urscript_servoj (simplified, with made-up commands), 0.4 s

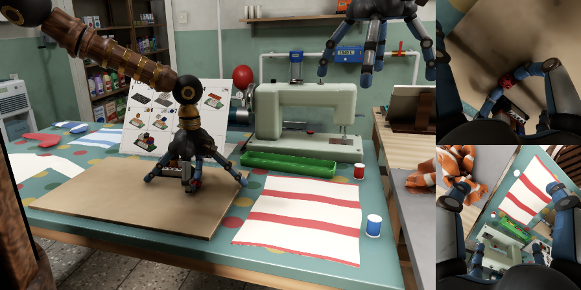R joints -40 47 84 97 -47 -99 -141, 648 -363 1102, 0 0 -100, 0 100 0, 195, tips 0 -110 179, 109 0 179, 0 109 179, -109 0 179. L joints 30 35 -103 63 40 -61 72, 550 72 772, -1 0 -100, -94 -33 1, 41, tips 0 30 163, 146 0 158, 0 -30 162, -145 0 159. Torso joints 677. Camera -168 -441 1225, 81 48 -35, 49 -87 -5
right: servoj([-0.6957, 0.8189, 1.4693, 1.6867, -0.8245, -1.7217, -2.4618])
right: rq_move(0)
right: set_thumb([0.000, -0.110, 0.179])
right: set_index([0.109, 0.000, 0.179])
right: set_middle([0.000, 0.109, 0.179])
right: set_ring([-0.109, 0.000, 0.179])
left: servoj([0.5231, 0.6179, -1.7901, 1.0970, 0.7040, -1.0679, 1.2631])
left: rq_move(202)
left: set_thumb([0.000, 0.030, 0.163])
left: set_index([0.146, 0.000, 0.158])
left: set_middle([0.000, -0.030, 0.162])
left: set_ring([-0.145, 0.000, 0.159])
set_torso([0.677])

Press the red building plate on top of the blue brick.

left: servoj([0.5265, 0.6178, -1.7923, 1.0996, 0.7011, -1.0670, 1.2644])
left: rq_move(214)
left: set_thumb([0.000, 0.025, 0.163])
left: set_middle([0.000, -0.026, 0.162])
left: set_ring([-0.146, 0.000, 0.157])
